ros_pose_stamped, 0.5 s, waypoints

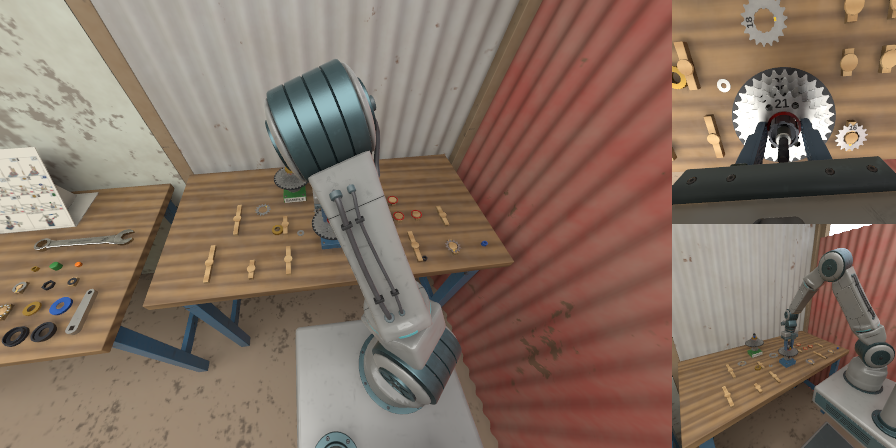R 490 92 127, 1 0 -100, 2 -100 0, 41. Base. Head -7 52. Camera -2 141 730, 61 -7 -79, -12 -99 0
pose: {position: {x: 0.4899, y: 0.0924, z: 0.1265}, orientation: {x: -1.000, y: -0.009, z: -0.006, w: 0.001}}
gripper: {position: 0.0406}
base: {forward: 0.0000, left: 0.0000, turn_left: 0.000}
head: {pan: -0.119, tilt: 0.914}

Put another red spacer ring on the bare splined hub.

pose: {position: {x: 0.4899, y: 0.0925, z: 0.1264}, orientation: {x: -1.000, y: -0.009, z: -0.006, w: 0.000}}
gripper: {position: 0.0536}
base: {forward: -0.0001, left: 0.0000, turn_left: 0.000}
